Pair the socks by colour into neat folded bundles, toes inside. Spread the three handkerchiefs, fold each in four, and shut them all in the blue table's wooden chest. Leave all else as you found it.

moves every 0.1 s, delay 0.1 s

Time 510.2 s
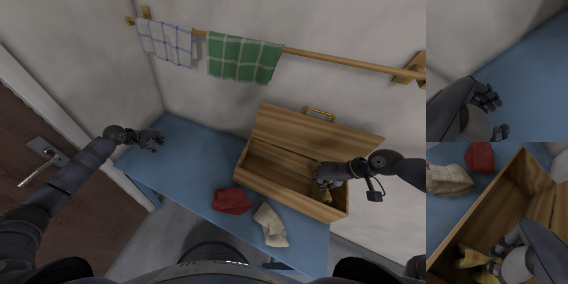C551 R609648318524597493414525544000t515533624i522546624m505546625r487547622l472549609e642554251 L437650366510600500456505410030t515476624i521431625m504431625r487430622l472429609e392600271 E500552

R489510505498500497500
R489510506498500497500e497507515
R489510506498500497500
R489509507498500497500
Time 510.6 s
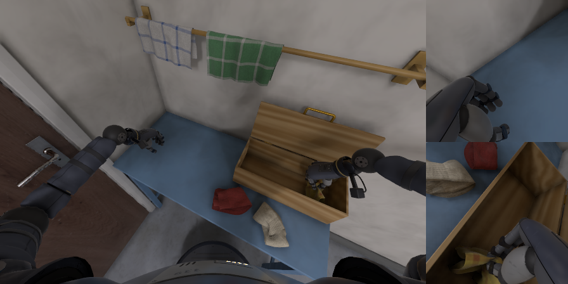C551 R605652320528595490415530543000t515533624i522546624m505546625r487547622l472549609e641557256 L437650366510600500456505410030t515476624i521431625m504431625r487430622l472429609e392600271 E500552

R489510505498500497500
R489510505498500497500
R489510505498500497500
R489510505498500497500
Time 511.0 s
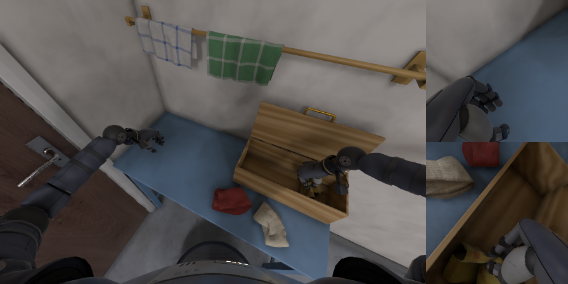C551 R600657323533593486416536542000t515533624i522546624m505546625r487547622l472549609e638563264 L437651366510600500456505410030t515476624i521431625m504431625r487430622l472429609e392600271 E500552

R490510505498501497500t502519494
R489510506498501497500
R489510506498500497500
R489510506498500497500
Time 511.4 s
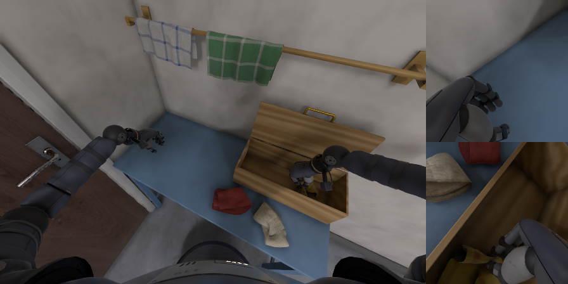C551 R595662325537591483419541541000t515533624i522547624m505546625r487547622l472549609e635567271 L437651366510600500456505410030t515476624i521431625m504431625r487430622l472429609e392600271 E500552

R488509506498500497500
R488509506498500496500
R488508506498500497500
R489508506498500497500
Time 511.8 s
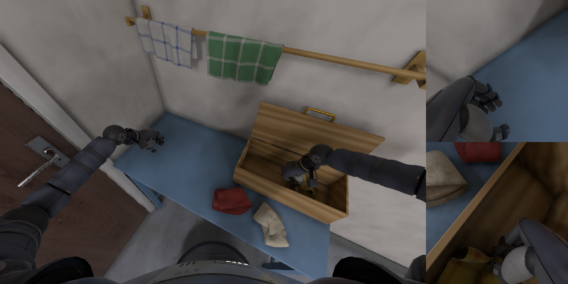C551 R590666328542589480421546540000t515533624i522547624m505546625r487547622l472549609e630572277 L437651366510600500456505410030t515476624i521431625m504431625r487430622l472429609e392600271 E500552

R491506505498501497500
R493504503
hold
R499501500
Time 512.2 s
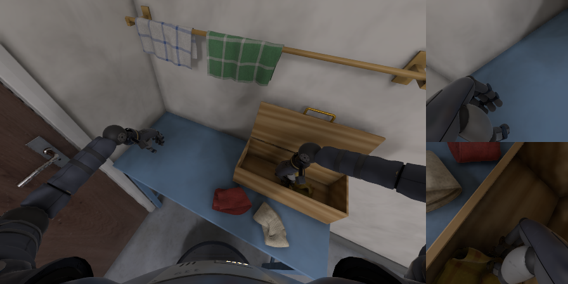C551 R587668330544587477423550539000t515533624i522547624m505546625r487547622l472549609e628574280 L437651366510600500456505410030t515476624i521431625m504431625r487430622l472429609e392600271 E500552

hold
hold
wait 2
R500499500t501517494i498492496m500497498r500501500l500501500
Rt501508497i499502500m499506500r500508500l500507501
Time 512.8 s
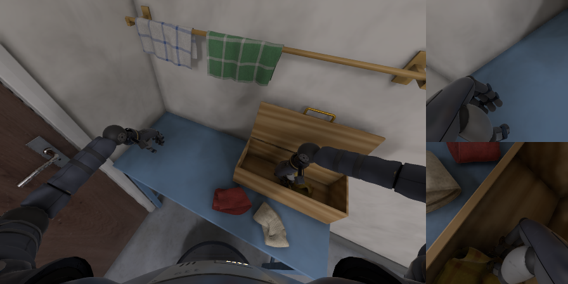C551 R586668330544587477423550539000t515534624i522547625m504546625r487547622l472550609e628574280 L437651366510599500456505410030t515476624i521431625m504431625r487430622l472429609e392600271 E500552

R499498500t500498500i500514501m500510499r500515500l499514501
R498498501t500493501i500516501m500515500r500516500l500515500
R497499502t500491502i499517501m500513501
R496499502t500495501i499508500m500510501r500506500l501506499
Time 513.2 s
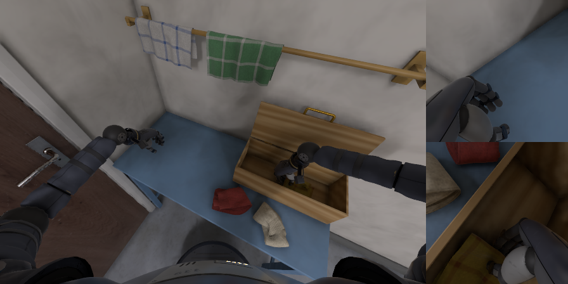C551 R586668330544587477423550539018t515530624i521564626m504561625r487564622l472565609e627574281 L437651366510600500456505410030t515476624i521431625m504431625r487430622l472429609e392600271 E500552

R494499503i500502499
R492500503m500502500
R491500504i500499500e495500508
R490499505
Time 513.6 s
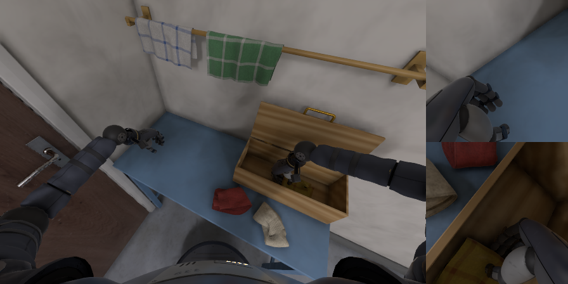C551 R582668332544587477423550539023t515528625i521566625m504566625r487566622l473568609e626574283 L437651366510600500456505410030t515476624i521431625m504431625r487430622l472429609e392600271 E500552

R490499505
R490498505
R491495505
R492493504
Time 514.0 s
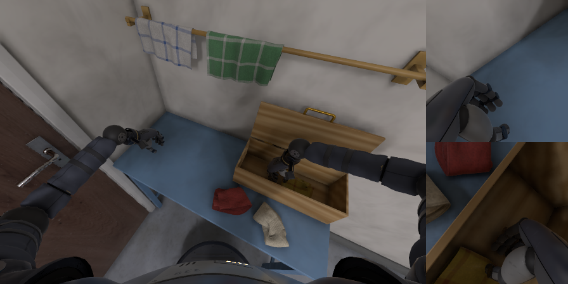C551 R578666334544587477423550539022t515528625i521565626m504566625r487566622l473568609e624575286 L437651366510600500456505410030t515476624i521431625m504431625r487430622l472429609e392600271 E500552

R493490503501500502500
R495486502502500504500
R496480500503501507500
R496475500504502509500
